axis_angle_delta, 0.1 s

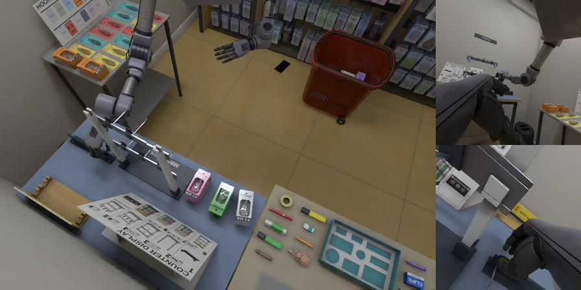R 608 -481 72, 9 -7 -99, 86 -49 11, 21, tips 15 29 124, 22 65 125, 5 65 125, -11 40 66, -27 38 59. L 81 38 142, -16 -87 -46, -76 41 -50, 96, tips 15 12 123, 26 -105 124, 5 -106 125, -16 -106 122, -40 -102 103. Base. Camera 1135 -5 1072, -48 1 -88, 3 100 -1

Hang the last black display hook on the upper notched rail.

right position: 0.0 0.0 -1.8; rotation: -0.98 0.17 -0.13 0.2; gripper: 2.1; thumb: 0.0 -0.1 0.0; index: 0.0 0.0 0.0; middle: 0.0 0.1 0.0; ring: 0.0 0.0 0.0; little: 0.0 0.0 0.0
left position: 0.0 0.0 0.0
